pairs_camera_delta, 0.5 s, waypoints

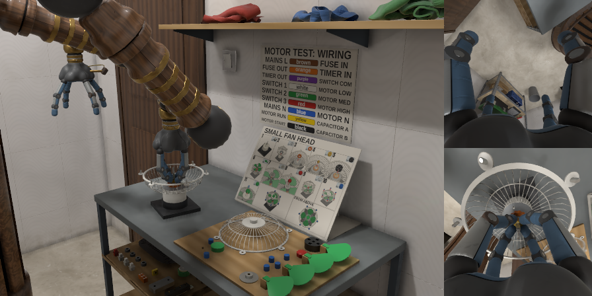R -172 104 1463, 1 96 29, 79 16 -59, 15, tips 0 -16 178, 17 0 175, 0 18 178, -17 -1 175. L -570 -163 1662, 1 96 28, 77 17 -62, 195, tips 0 110 179, 110 0 179, 0 -110 179, -110 0 179. Base. Camera 634, -1 -96 -28

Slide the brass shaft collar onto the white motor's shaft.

R: position x=+1 y=-31 z=-9 grip=+8 thumb thumb_x=+0 thumb_y=-5 thumb_z=+1 index index_x=+4 index_y=+0 index_z=+0 middle middle_x=+0 middle_y=+5 middle_z=+0 ring ring_x=-4 ring_y=+0 ring_z=+0 | L: position x=+0 y=+0 z=+0 rotation rx=+0.1 ry=+0.0 rz=+0.0 | base forward=+0 left=+0 turn_left=+0.0
